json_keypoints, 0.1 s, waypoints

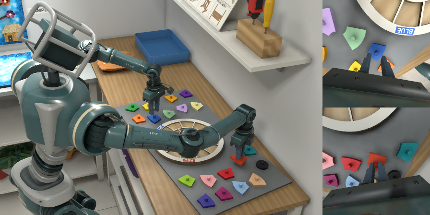R 593 -420 59, 1 1 -100, 98 17 1, 11. L 544 57 62, 0 0 -100, -99 -15 0, 28. Base. Camera -565 -1196 1179, 57 61 -55, 74 -67 1
{"right": {"points": [592.4, -421.3, 179.4, 577.8, -423.1, 59.3, 608.5, -417.7, 59.5]}, "left": {"points": [543.7, 57.2, 181.9, 520.3, 53.2, 61.9, 568.0, 60.5, 62.0]}, "base": [0.0, 0.0, 0.000]}

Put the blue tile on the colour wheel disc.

{"right": {"points": [588.3, -414.3, 202.0, 578.9, -414.9, 81.9, 599.1, -411.5, 82.1]}, "left": {"points": [544.4, 57.7, 181.7, 521.1, 53.3, 61.6, 568.8, 60.5, 61.8]}, "base": [0.0, 0.1, 0.000]}
